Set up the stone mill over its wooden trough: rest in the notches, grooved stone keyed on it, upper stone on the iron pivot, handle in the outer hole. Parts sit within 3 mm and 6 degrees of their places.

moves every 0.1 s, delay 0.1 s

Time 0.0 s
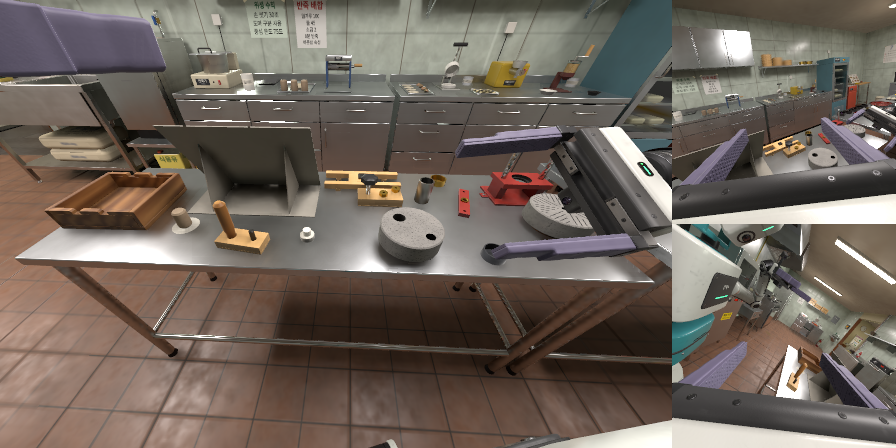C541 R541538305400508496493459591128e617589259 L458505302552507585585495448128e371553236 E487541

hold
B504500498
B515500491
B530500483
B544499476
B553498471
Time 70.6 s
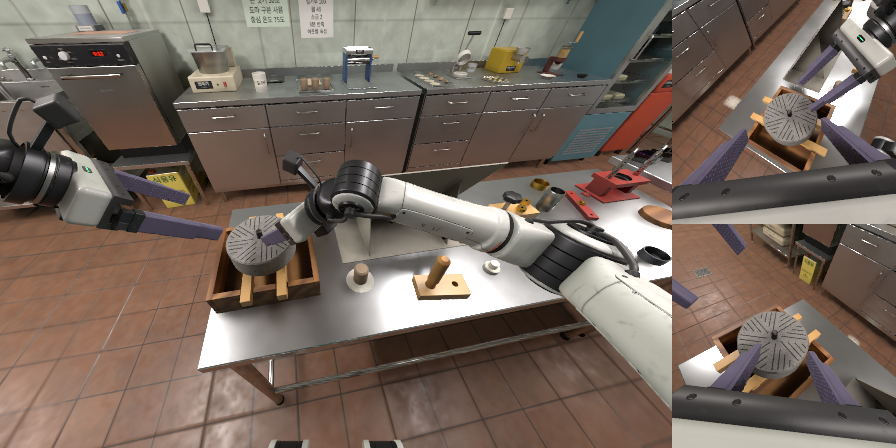C545 R473595338441570540557500582100e586565294 L439572329544576548573502431128e365543242 E500545

R549502489 L528474498500506499500
R549501490 L528473496501507497500
R549502490 L527472494502509495500
R549501493 L526471492503510495500
R538501496 L520478493503508496500
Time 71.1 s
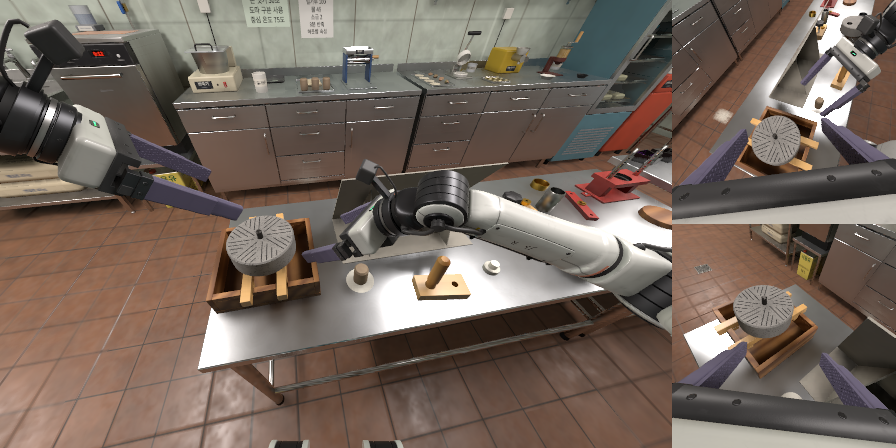C545 R497595333441570540557500582128e606564283 L453559327552574543564500423128e368544253 E500545

R518501498 L509489497
L501498499500501499500
hold
hold
B498500497
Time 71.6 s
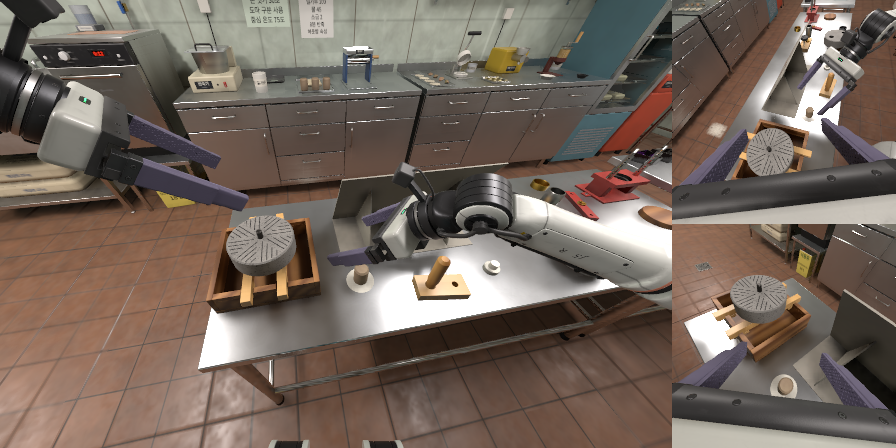C545 R507596332441571540557500582128e615562276 L458553325558571541558500419128e370543255 E500545

B493500488
B486500476
R501499499 L502499499 B479501463
B473501452
R501499500 L501500500500501500500 B468502443
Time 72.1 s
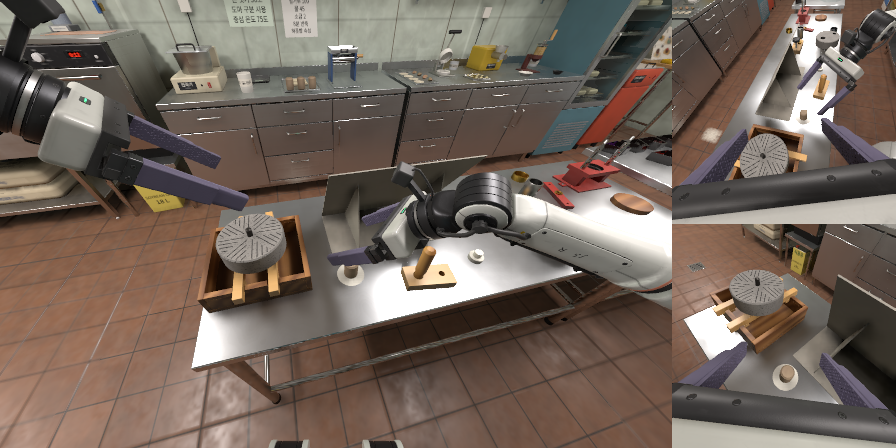C545 R507596332442571540557501582128e616562272 L458553325558571541558500419128e371543257 E500545

B463502435
B460502429
R501500499 B458503426
B458503425
B458503426
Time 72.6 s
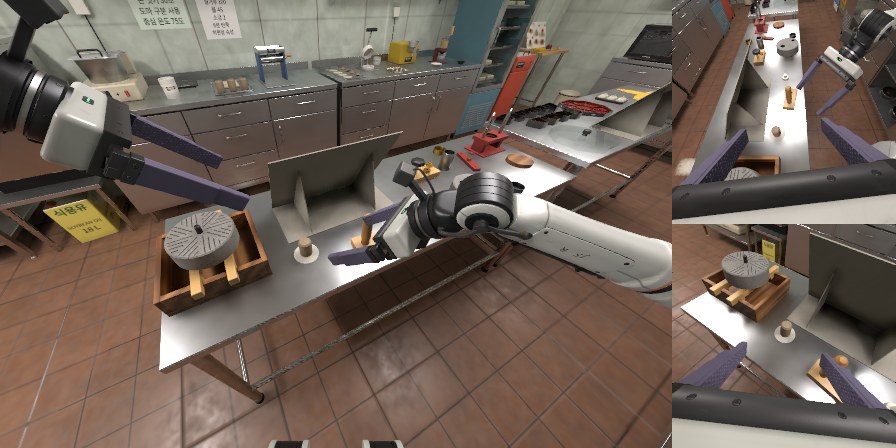C545 R508596332441571540557501582128e616562270 L458553325558571540557499418128e371543257 E500545

B460503429
B463503435
R499500500 B468502443
B473501452
B479501462
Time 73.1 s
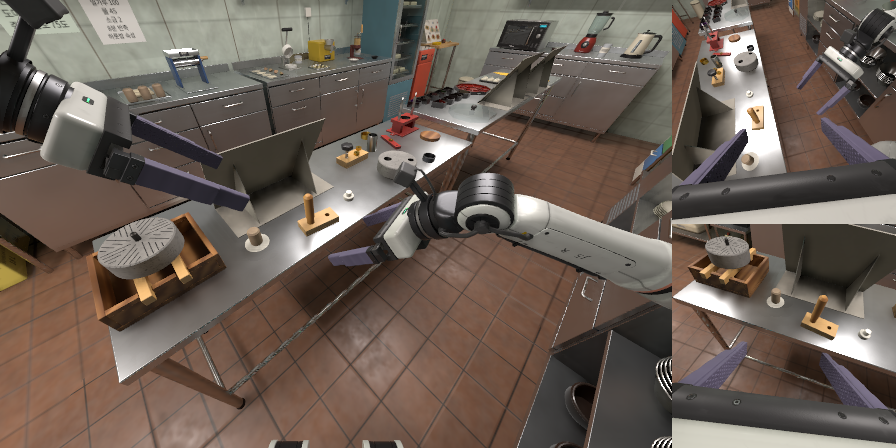C545 R508596332441571540557500582128e616562273 L458553325558571540558500418128e371543257 E500545

R499500501 L499500500 B486500474
B493500487
R498501501 L499500501500499500500 B502500493
B514500485
R500501501 L500501502500500500500 B528499469
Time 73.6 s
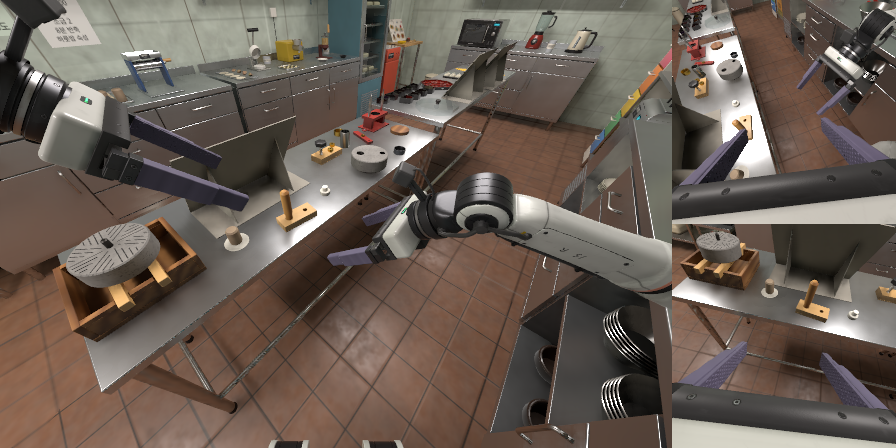C545 R507595332441571540557500582128e615562277 L458552325557571541558500419128e370543259 E500545

B540498453
R502501502 B548497442
B554497435
R501500500 L501500500 B557497432
B557496432
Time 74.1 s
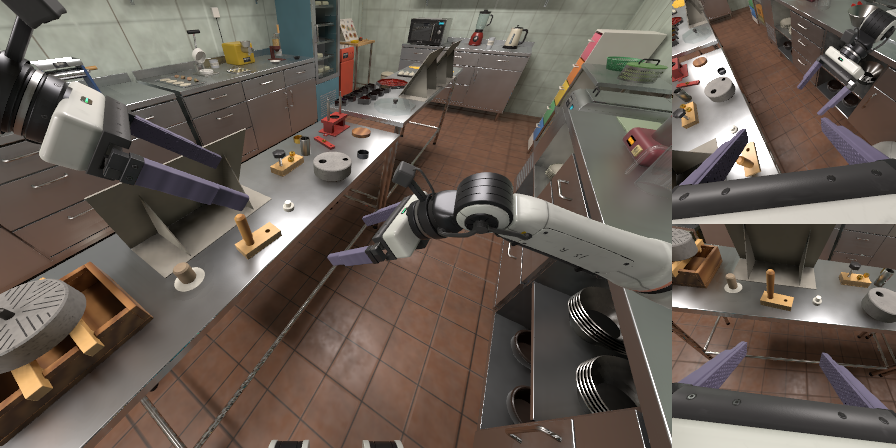C545 R508595332442571540557500582128e616562276 L458553325558571541558500419128e371543263 E500545

L501500500 B553496437
B546497445
B536499457
B523500471
R499499499 L498499498 B510500487
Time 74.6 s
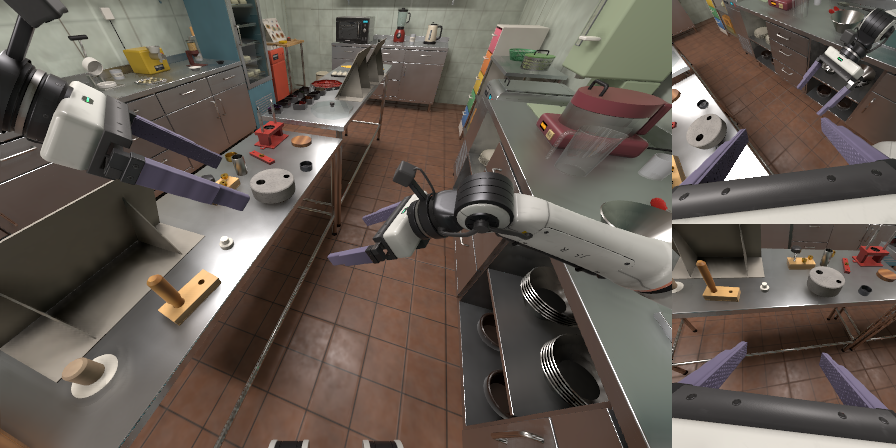C545 R508596332441571539557501582128e615562275 L458553325558571541558500419128e370543257 E500545

R498499498 B504500503
B507500517
B515500529
L499501502 B523501540
B529501550
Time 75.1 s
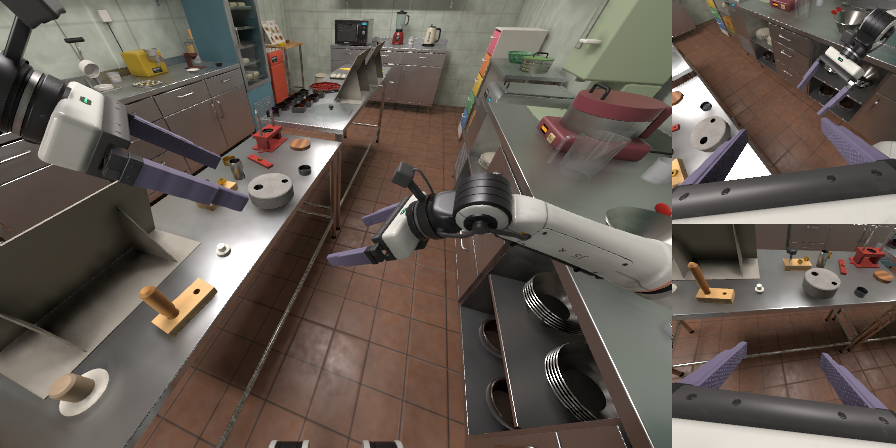C545 R507595332441571540557500582128e614562276 L458553325557571541558500419128e370543256 E500545

R499500501 B534502559
R499500501 L499501500 B538502567
L499501500 B540502572
R499500500 B541503574
B541503574
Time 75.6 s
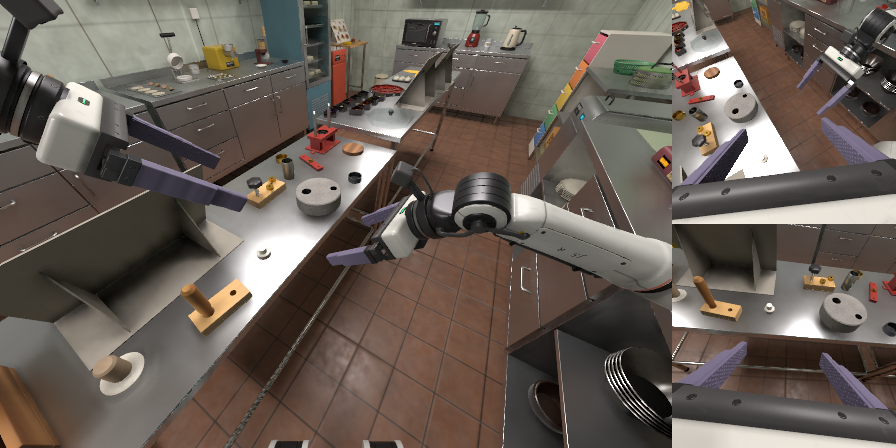C545 R507596332441571540557501582128e612562282 L457553325558571541558500419128e368543253 E500545

B540503573
B537503569
B534502562
B529501553
B524501544
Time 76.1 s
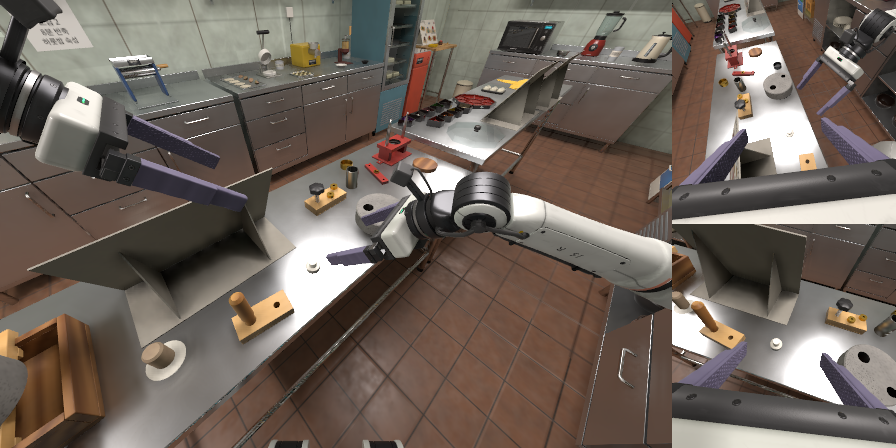C545 R507596332442571540557501582128e613562280 L457553325558571541558500419128e369543254 E500545

B518501533
R501500499 B511500521
L501499500 B504500508
R502499499 L502499500
hold
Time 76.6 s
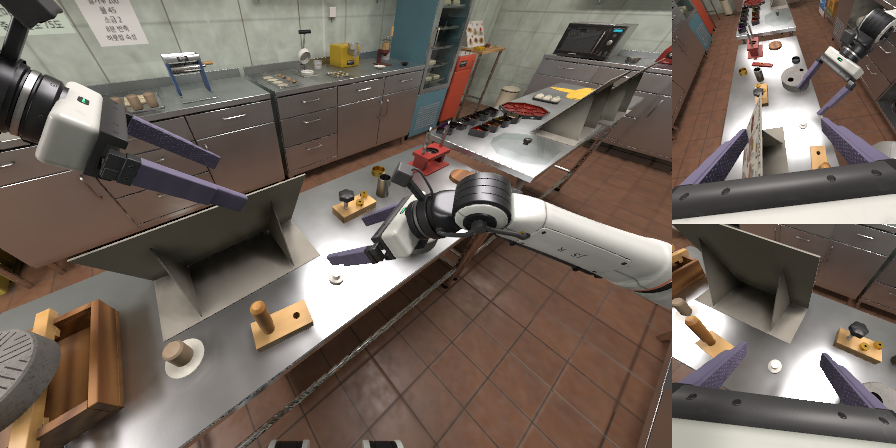C545 R507596332442571540557501582128e614562276 L458553325558571541558500419128e370543255 E500545

hold
hold
R511504507499499500500 L519509497504505496500
R522507514498499500500 L538517495507510492500
R527508517498499500500 L546521499508509490500
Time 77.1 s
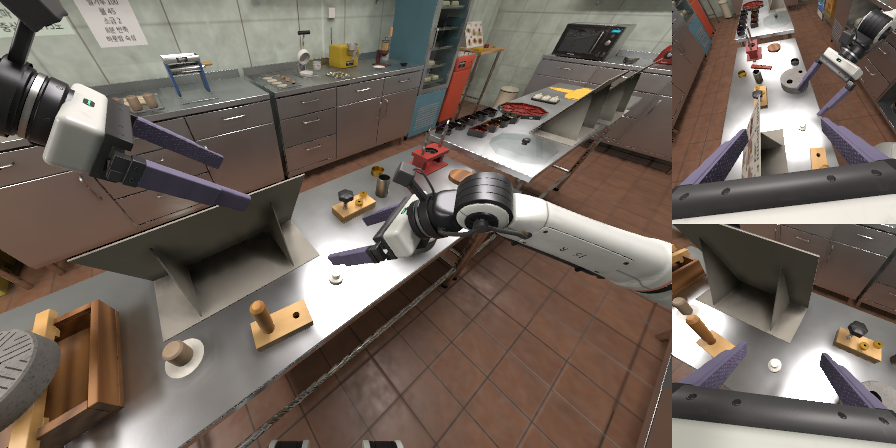C545 R511597334441571539556501583128e617562274 L463556324562567541554501416128e370546255 E500545

R527507516499499500500 L547520505509506489500
R527506515499499500500 L546520509509504489500
R528506514499498500500 L546520513508502490500
R528506515 L545520516507501491500
R528506515499499500500 L543520519506500491500
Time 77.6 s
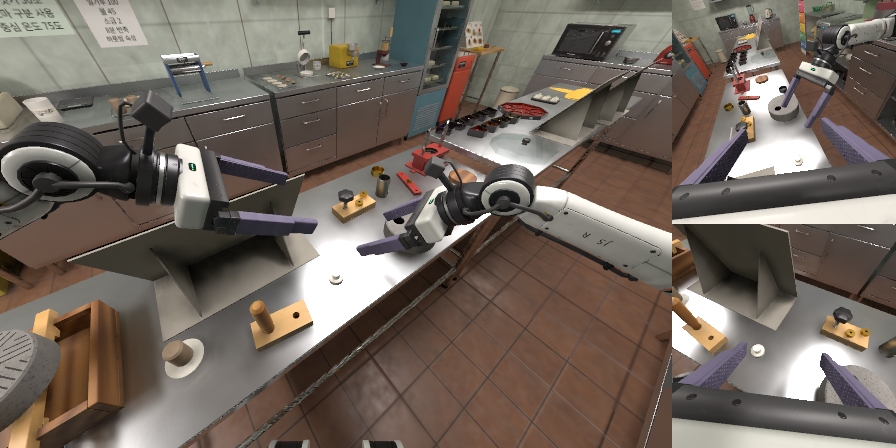C545 R526600343440572535554503584128e622560268 L489567329577547543546505412128e377560264 E500545

R528506514499499499500 L542520521505499492500
R528505513500499499500 L541521522505498493500
R528505513500498500500 L540522524504497493500e533530517
R529505513 L539523525503497494500
R529505513500499500500 L538524526502497496500
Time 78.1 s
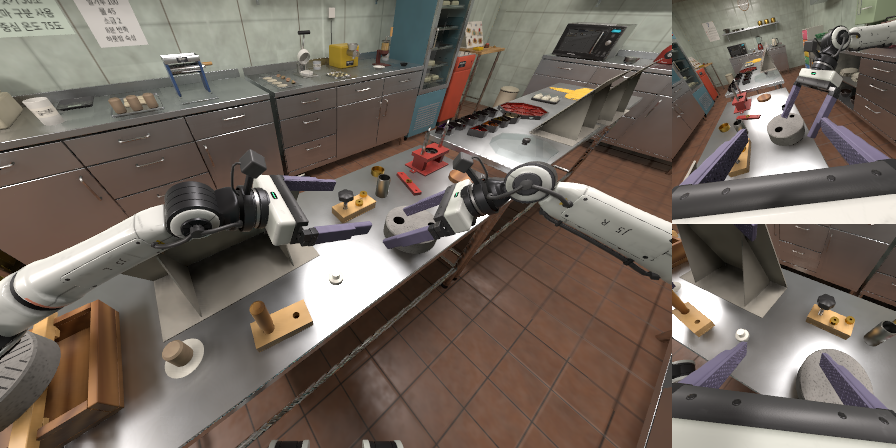C545 R541603350439573532551504586128e624560266 L511578341581532548549506413128e394576274 E500545

R528505513501498500500 L536525526
R528505513 L535527526499498500500
R528506513500498499500 L533529527498498502500
R529506512500498499500 L532532527496499505500
R529505512501498500500 L529534526494501508500
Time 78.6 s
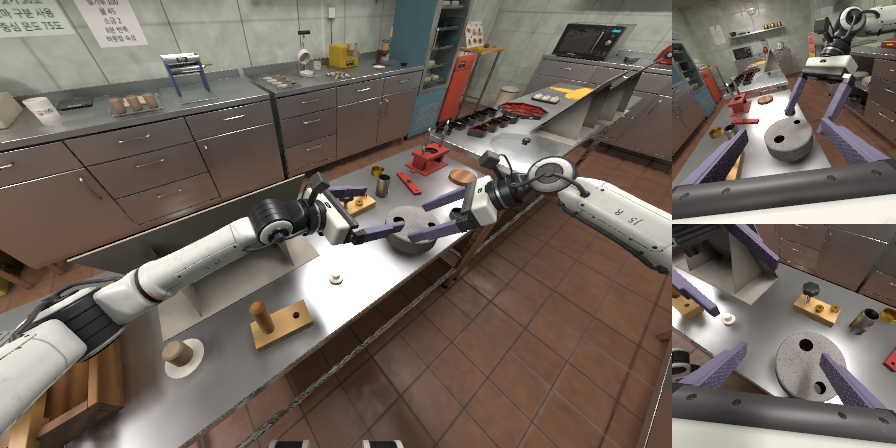C545 R557606358438573531548503588128e623561266 L531593355580532550551505414128e416583283 E500545

R528507512501498500500 L523535522492502511500
R528508512501497500500 L516533517491503514500
R527509511502496500500 L509529512491504515500
R526512509502495500500 L504525508491505515500
R519516507501494500500 L500522505491505515500
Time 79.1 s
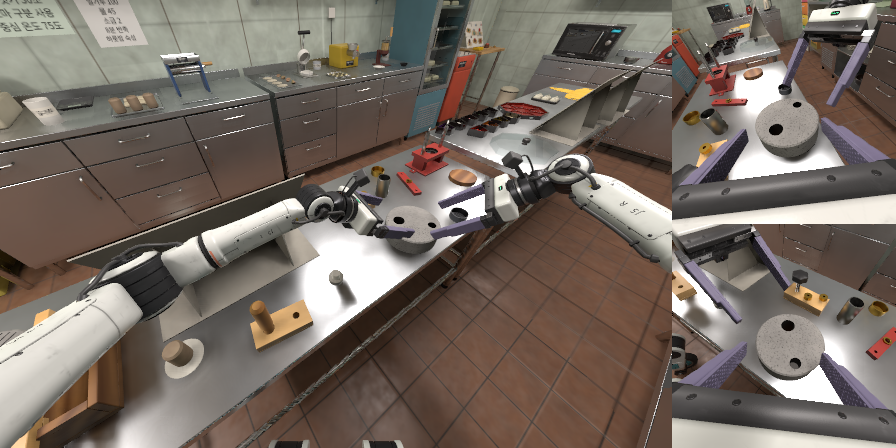C545 R572611364436571528542502591128e619562271 L541610364573557538545502411128e433573294 E500545

R511517504501494500500 L498518502492505513500
R504511502 L498510500495503508500
L499503500
R500500500
hold
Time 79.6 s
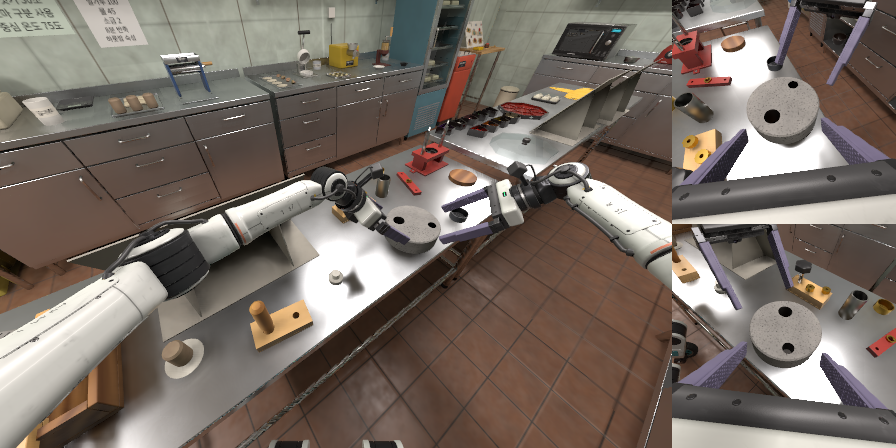C545 R576616366434571525536501593128e616563274 L541616365565571528539500408128e441568296 E500545

R501500500500500500500
R500500500
R499507500 L501508499
R497521499 L503521498
R496530499 L505530500
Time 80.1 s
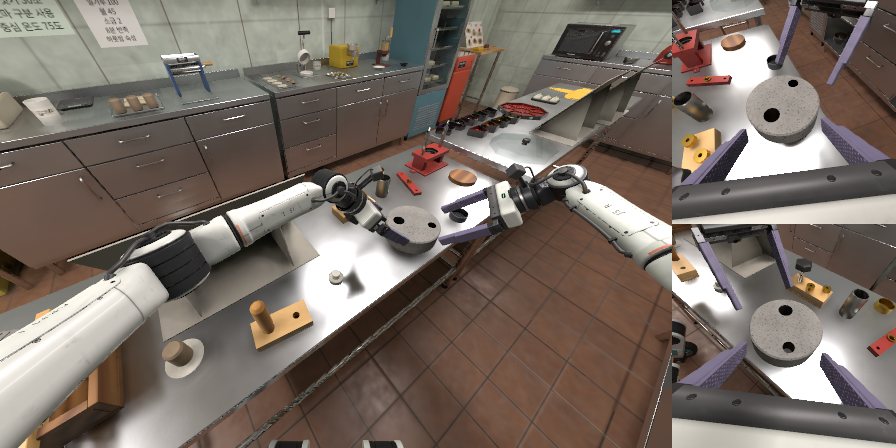C545 R576620365434571525536500593128e615565274 L541621365565571528539500408128e442570295 E500545

R496532502 L506531503
R494526505501500500500 L506525504
R493515504 L507515504
R492505503500500500500 L508504503
R491500501500499501500 L509498500501501499500
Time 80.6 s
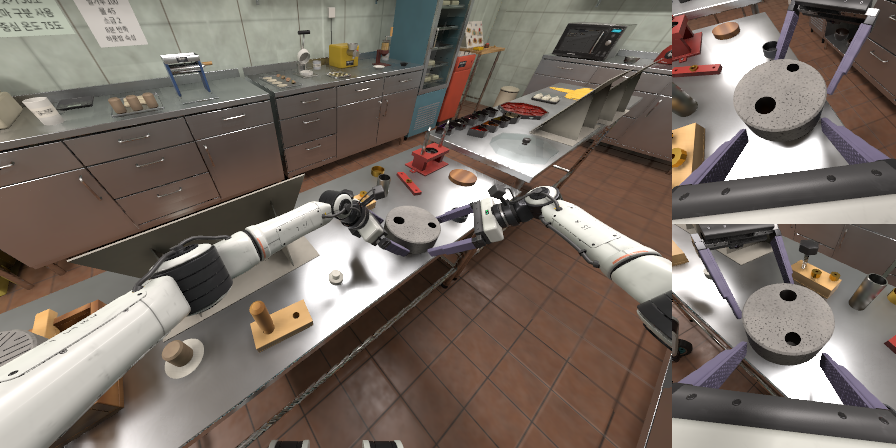C545 R573631367434571525535500593128e611569276 L544631366565570528539500408128e449573293 E500545

R489498500500498501500 L510496498501502498500
R485497499500497502500 L514494495
R481496499501496503500 L518492494501503497500
R479494499501495504500 L521490493501504495500
R478492500 L522487493
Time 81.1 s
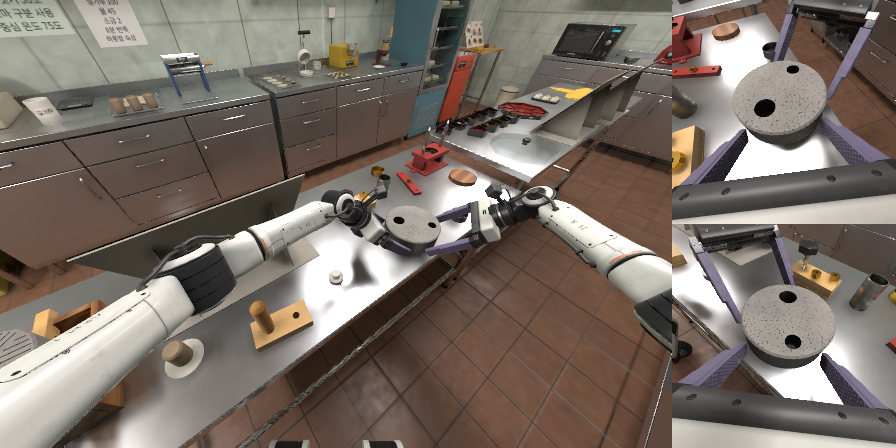C545 R572631367434571525536501593128e610570276 L545631366566570528539500408128e450573293 E500545

R479490500502495505500 L522485493
R479485501 L522480493502504495500
R479478500 L521473493
R478470500 L520466493502504494500
R478466499 L520462492
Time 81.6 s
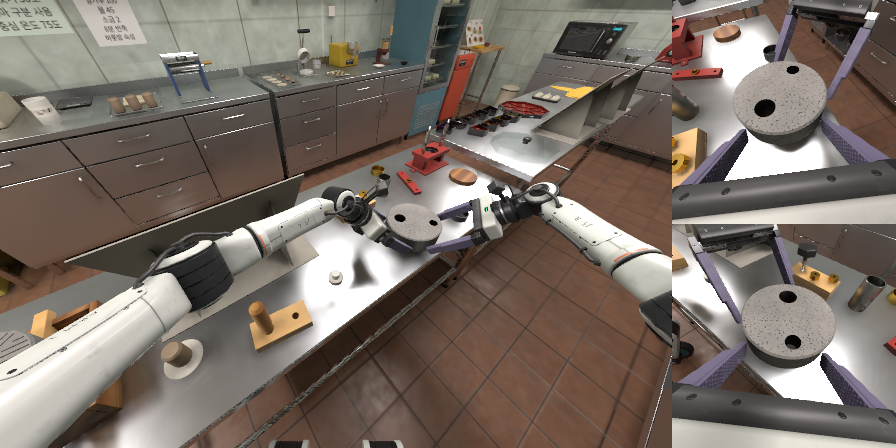C545 R572627367434571525536501593128e611568275 L545627366565571528540500408128e449571294 E500545

R479467500503495505497 L521463492502504494497
R479470500503495505497 L521465493
R478475499503495505497 L520471492502504494497
hold
hold
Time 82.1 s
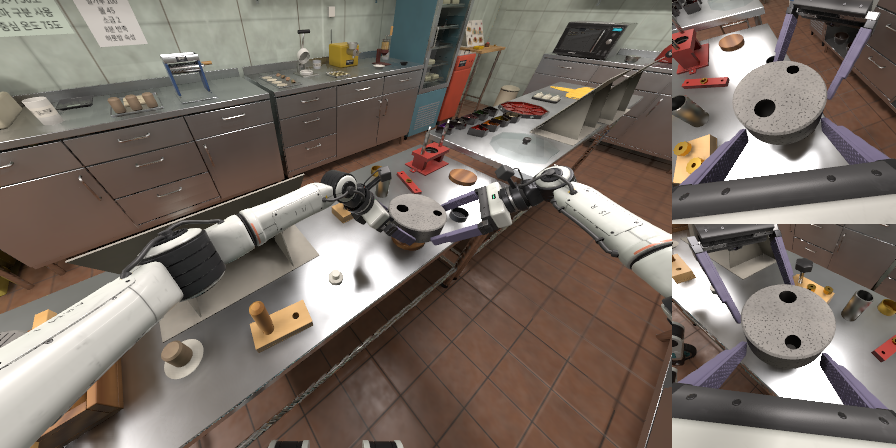C545 R572619367434571524536501593128e614565275 L545619366565571528540499408128e446568295 E500545

L521484493
hold
hold
hold
R477485499504495505500 L520480492503504493500
R476480498 L519476492504505493500
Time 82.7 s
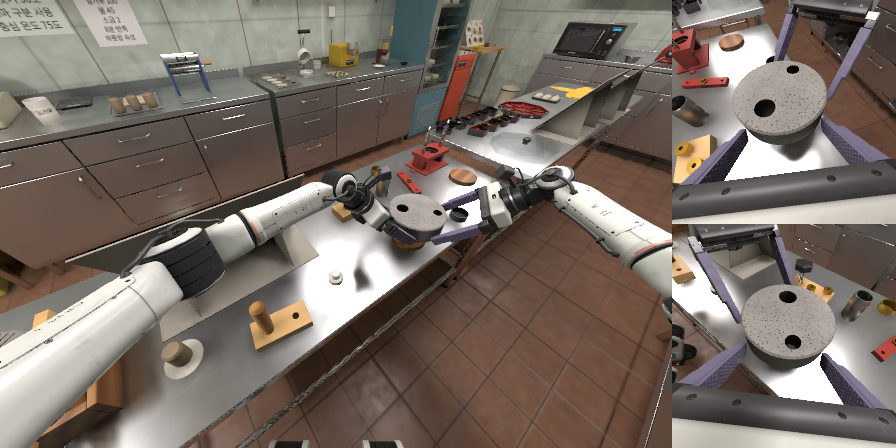C545 R572619366434571525536501593128e614565274 L545619366565571528540499408128e446568295 E500545

R476476498504496504500 L518471492
R475472498 L517468492503505494500
R475469498503496505500 L517465492502505494500
R474467497 L517463491502506494500
R473464497503496505500 L516460491
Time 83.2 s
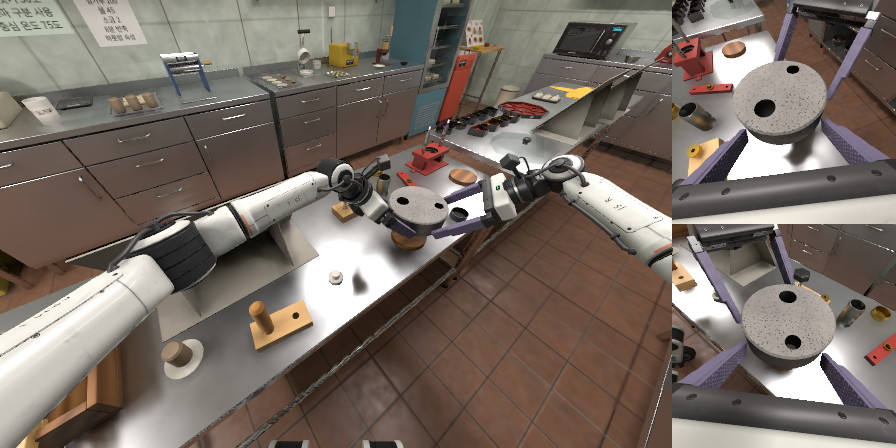C545 R570611366435571526538500593128e617563273 L543611366566570527538500408128e444565296 E500545

R472461497503496505500 L515457491503506493500
R471460496503497506500 L514455491503507493500
R470459496 L513455490502507494500
R469458496504496505500e502489501 L513454489502507494500
R468456495504497505500e501489504 L511454489
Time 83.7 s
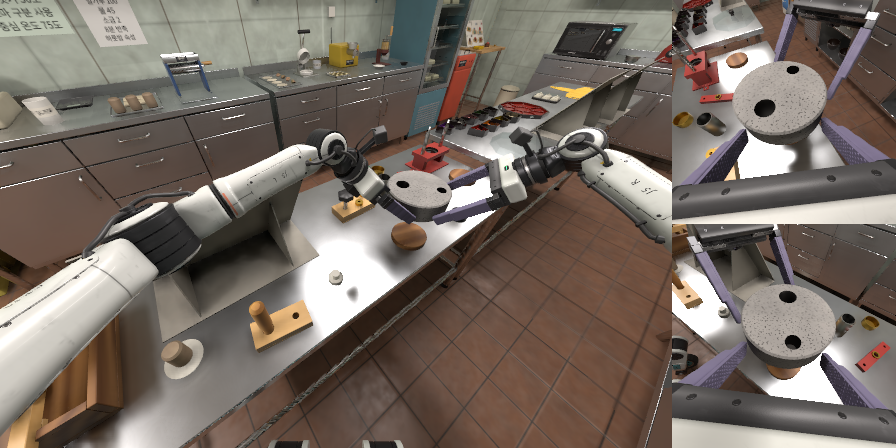C545 R567596365435571529541500591128e620558271 L540596366566570525535500406128e439559298 E500545

R467456494e499492504 L510453488502507493500
R466455495503497505500 L509452489502508494500
R464455494503497505500 L507452488502508494500
R463453493504497505500 L506451487502508494500
R462453492504497505500 L504451487502508494500
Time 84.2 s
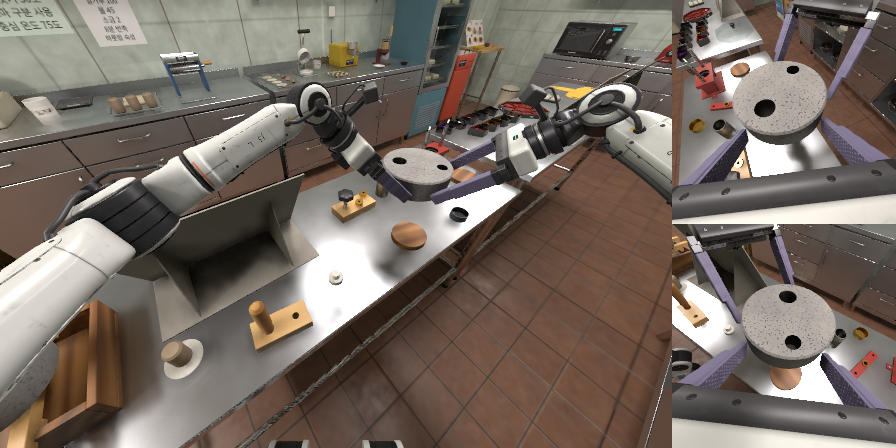C545 R559577362437571532545500589128e622550271 L532577365567571522530500405128e434549300 E500545

R461453492504497505500 L502451487502508493500
R459454492504498505500 L500452487502508494500
R457454492504498505500 L498453487502509494500
R456454491504498505500 L495452486502509494500
R453454490504499504500 L492453485502509494500
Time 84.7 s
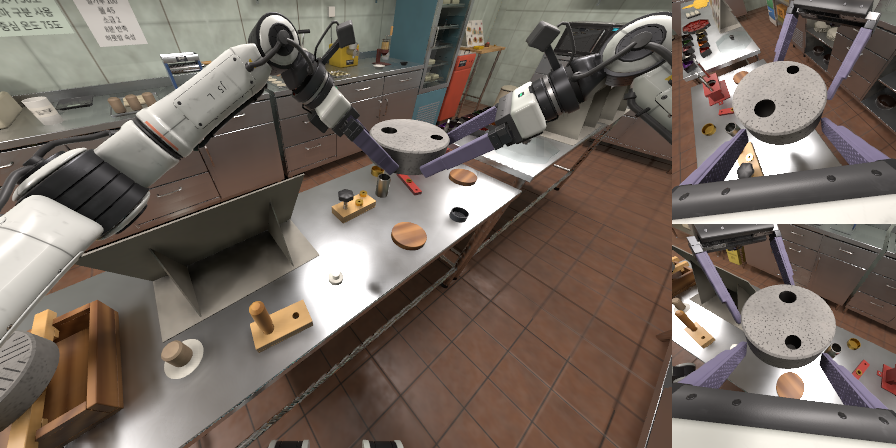C545 R548558359439571536551500586128e620543275 L521558363569570517524500403128e428540300 E500545

R451455489504500504500 L489454485502510494500
R449457489504500505500 L486457485502511495500
R449463489504501505500 L486462485502511495500
R451469489504501505500 L488469485502511495497
R459478491504500505500 L495478486501510495497
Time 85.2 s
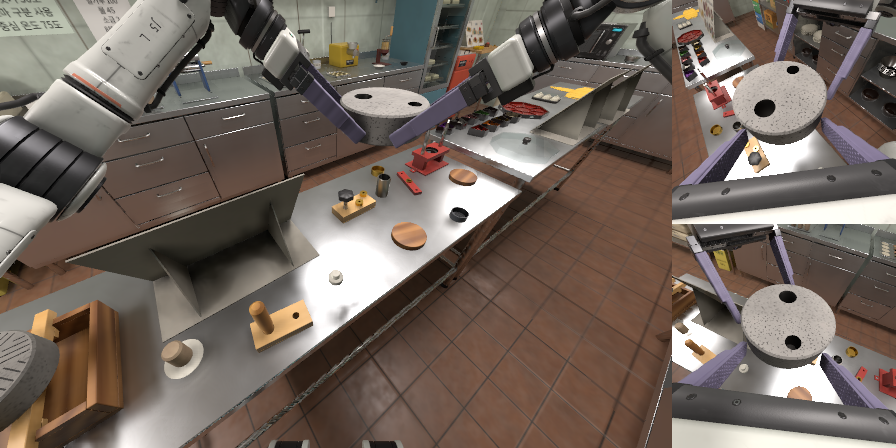C545 R531542354444571542560500580128e614535281 L505542361570570510514501401128e422532299 E500545

R468485494504499505500 L503485487501509495500
R477489496 L512488489
L516489489502506495500
hold
hold
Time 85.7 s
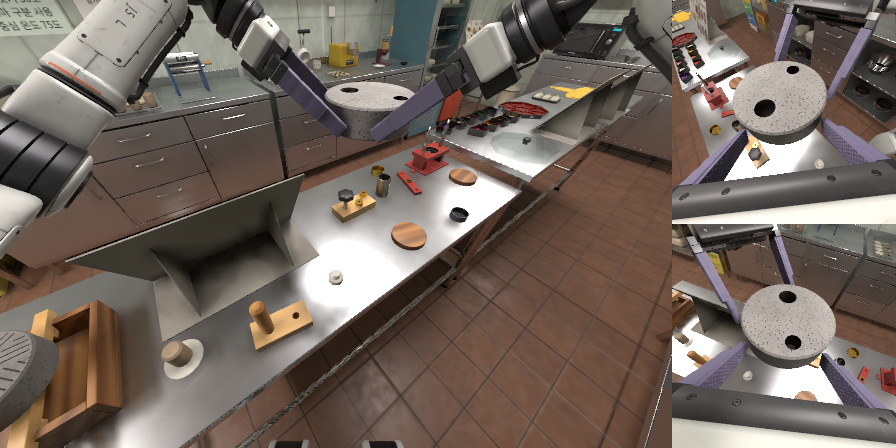C545 R526541353445571544562500578128e612534282 L501541361571570508511500401128e421531298 E500545

hold
L518489489 B500500505
B500500515
B500500526
R481489498 L515489489 B500500536
R481489498505495504500 B500500545
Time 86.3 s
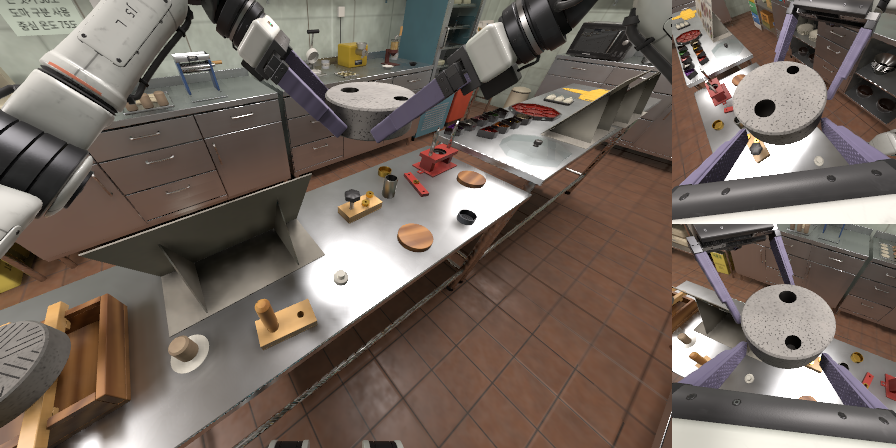C545 R526541353444571544562500578128e611534284 L501541361571570508511500401128e420531297 E500545

B500500554
B500500561
R482489498 B500500567
L516489488 B500500572
L517489488 B500500576
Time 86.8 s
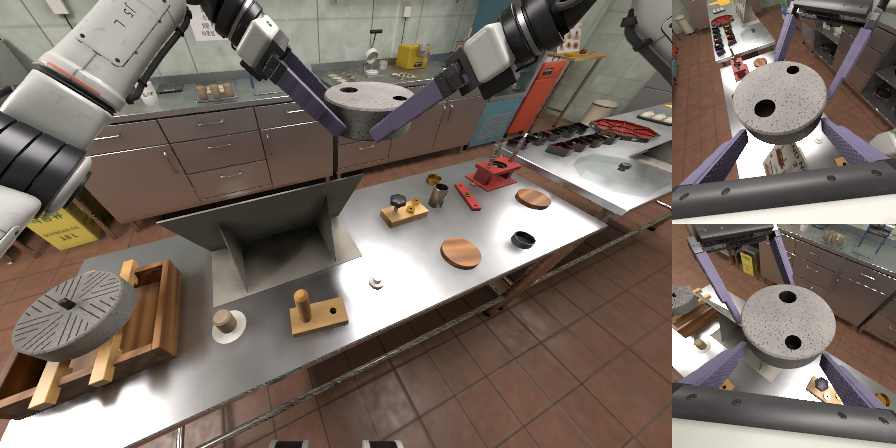C545 R526541353444571544562500578128e610534286 L500541361570570508511501401128e418531296 E500545

B500500578
B500500578
L518489488 B500500577
B500500575
B500500571
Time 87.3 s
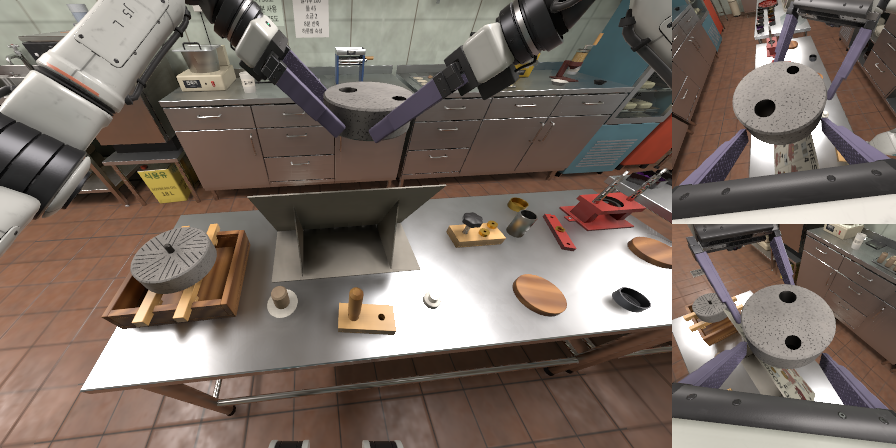C545 R526541353444571544562500578128e610534286 L500541361571570508511501401128e418531296 E500545

B500500566
B500500559
B500500551
B500500543
L520489488 B500500534
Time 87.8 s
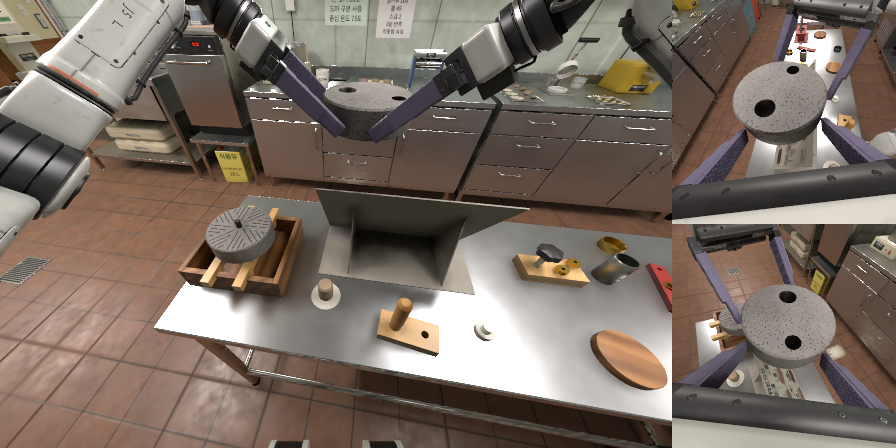C545 R526541353444571544562500578128e611534284 L500541361571570508511501401128e419531297 E500545

R486488498 B500500523
B500500512
R487489498 L521489489
R486489498
hold
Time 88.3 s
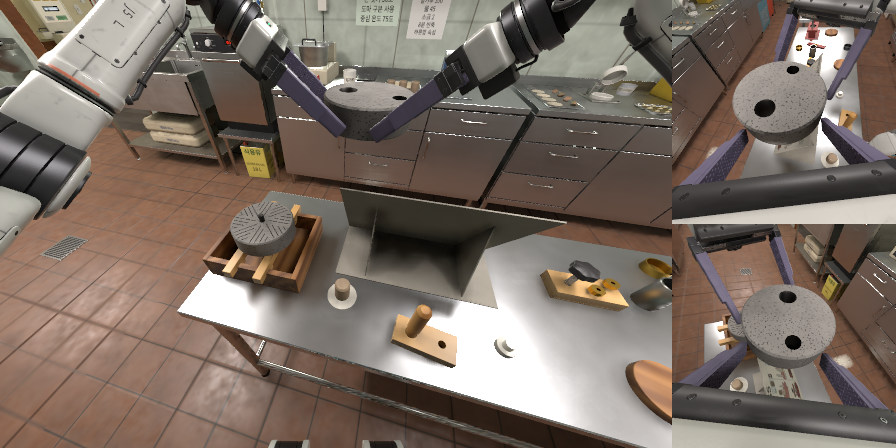C545 R526541353444571544562500578128e612534282 L501541361571570508511500401128e421531298 E500545

hold
hold
R483489492 L517489482
R482490484504495504500 L515490475
R480490474 L512491465
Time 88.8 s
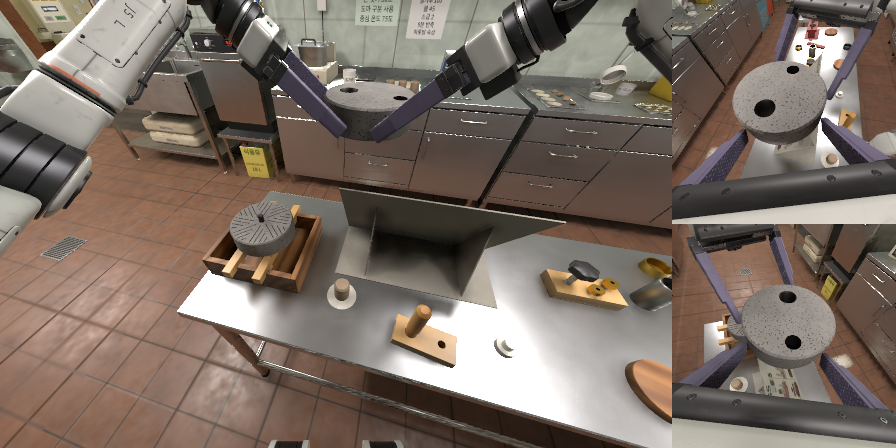C545 R526541351444571544562500578128e613534281 L500541359571570508511500401128e418533297 E500545

R477491466504496504500 L508492457501506494500
R473494460 L503496451
R469497458 L498498449501506495500
R464501460503496505500 L492502451
R460504464 L487505455
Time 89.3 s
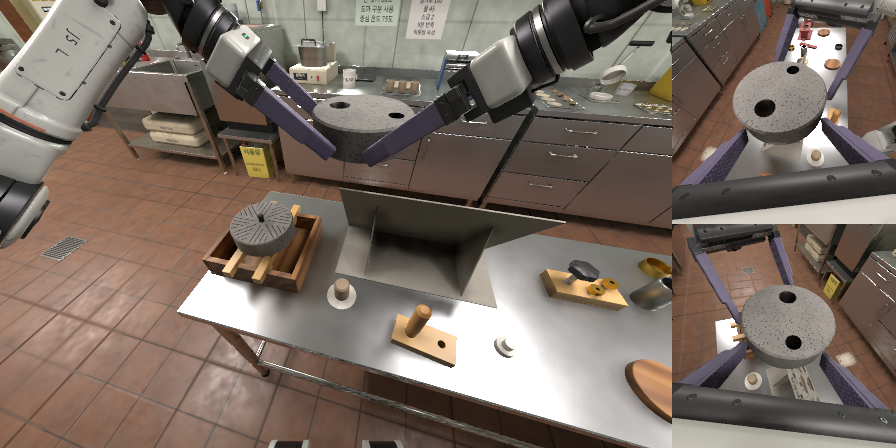C545 R520544333445571545563500578128e617534278 L494544341571570508511501401128e401541290 E500545

R456507470503496504500 L483509461
R453509476503497504500 L480513466500507496500
R451512483 L477515474
R450514490 L476517480501507496500
R450516497504496505500 L476519487
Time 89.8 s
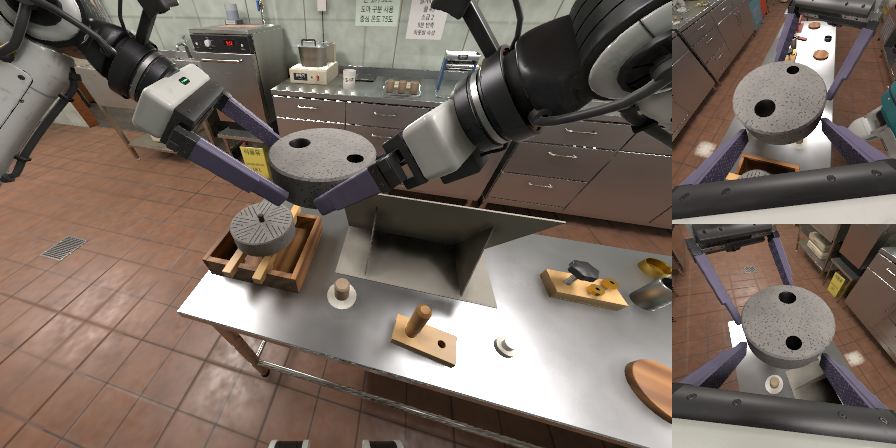C545 R502554319446571545564500577128e606535287 L476554328571570507510500400128e384550276 E500545

R450516503 L477520492501507496500
R452517508503496505500 L479521498
R453517513e469513516 L481521503501507496500e498508495
R455517517504496505500 L483522508501508496500e500511496
R456516520 L486522511
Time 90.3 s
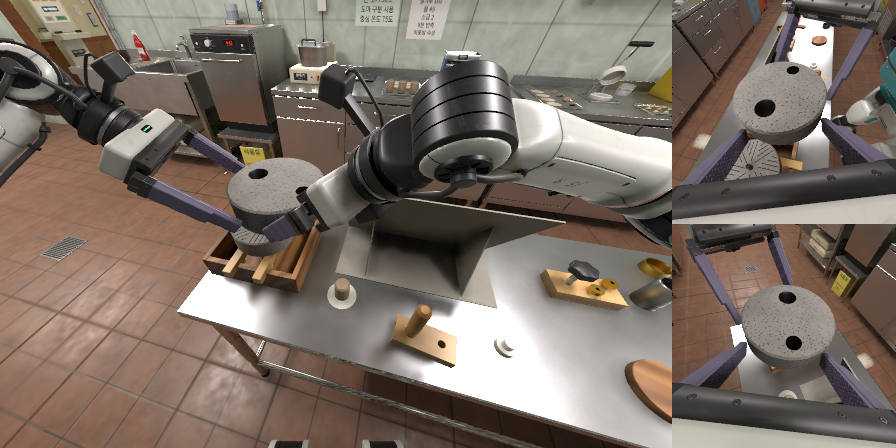C545 R484567321446571546565501576128e593539295 L458568330571570506509500400128e378554267 E500545

R458516523 L488522515
R460515526 L491520518
R462514528 L494520521501507496500
R463513528504496505500 L497519523
R466510527 L500517522502507495500
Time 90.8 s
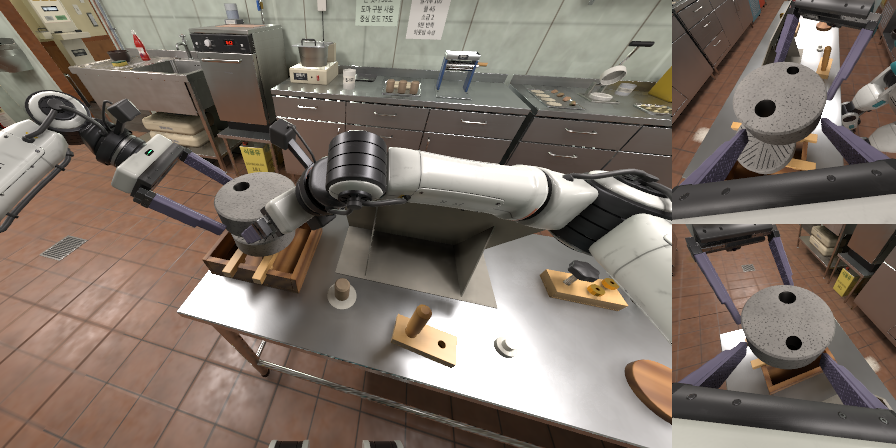C545 R467584336447571546566501575128e576549300 L442584345571570504507499400128e383558271 E500545

R470507525 L504513520
R475500518505495506500 L509506514
R479494510 L514500506
R482488503 L517495499
L518492496
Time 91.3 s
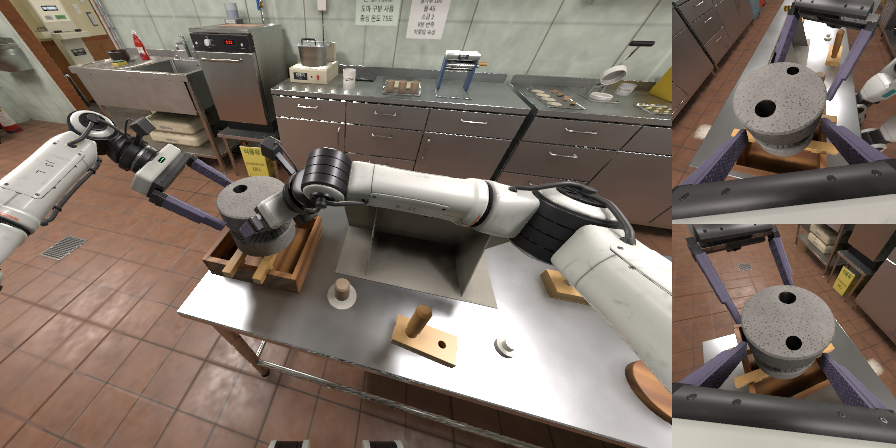C545 R461593346447571546566501575128e570553300 L436593355572570504506499400128e389558278 E500545

hold
L518491495502506496500
hold
L518491494
R484485498
R484487499504494506500 L519493494
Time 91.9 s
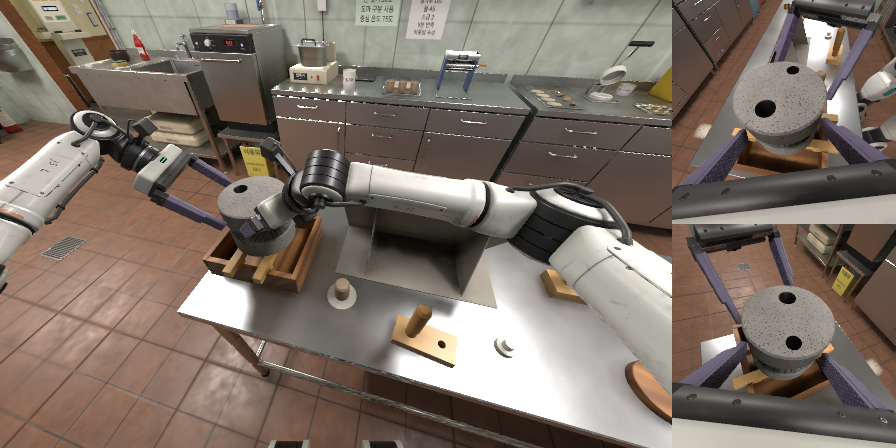C545 R461593346447571547566500575128e570553300 L436593355571570504506499400128e389558278 E500545

R485490500503493505500 L519496495502505495500
R485491499 L519497494
R484490498 L519497494
R484491498 L519497494
R483491498 L519498494
